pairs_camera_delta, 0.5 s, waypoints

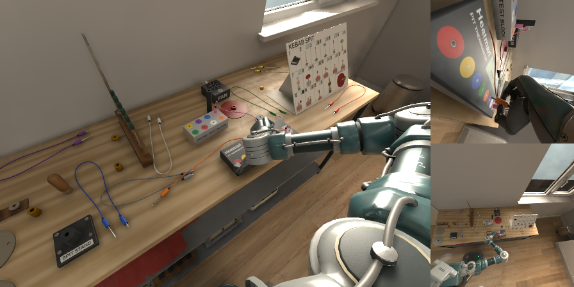R 205 -23 710, 74 14 65, -40 -69 60, 2, tips 18 33 107, 19 56 108, 7 45 63, -10 43 56, -22 42 50. Base. Camera 594, 0 -65 -76

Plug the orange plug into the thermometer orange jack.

position x=-1 y=+6 z=+6 rotation rx=-0.5 ry=-0.3 rz=-0.3 grip=-2 thumb thumb_x=+1 thumb_y=+6 thumb_z=-2 index index_x=+1 index_y=-7 index_z=-4 middle middle_x=+0 middle_y=+0 middle_z=+0 ring ring_x=+0 ring_y=+0 ring_z=+0 little little_x=+1 little_y=-2 little_z=+1 | base forward=+0 left=+0 turn_left=+0.0
